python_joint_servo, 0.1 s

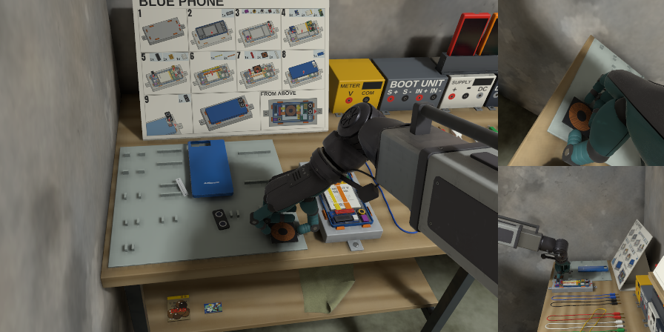R joints 62 72 79 39 -75 -94, 391 -402 8, -2 7 -100, 93 36 1, 25, tips 16 18 106, 16 79 105, 7 37 87, -9 31 78, -18 32 70. Torso joints 680. Base. Camera 356 107 588, 15 -74 -65, -97 -25 6
arm.servo_j([1.087, 1.252, 0.079, 0.686, -1.308, -1.636])
arm.gripper.move(0.025)
arm.move_thumb(0.016, 0.018, 0.106)
arm.move_index(0.016, 0.079, 0.105)
arm.move_middle(0.007, 0.037, 0.087)
arm.move_ring(-0.009, 0.031, 0.078)
arm.move_little(-0.018, 0.032, 0.070)
torso.move(0.680)
base.move(0.000, 0.000, 0.000)

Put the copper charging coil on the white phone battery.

arm.gripper.move(0.019)
arm.move_thumb(0.017, 0.022, 0.104)
arm.move_index(0.017, 0.074, 0.105)
arm.move_ring(-0.009, 0.031, 0.077)
arm.move_little(-0.018, 0.033, 0.070)
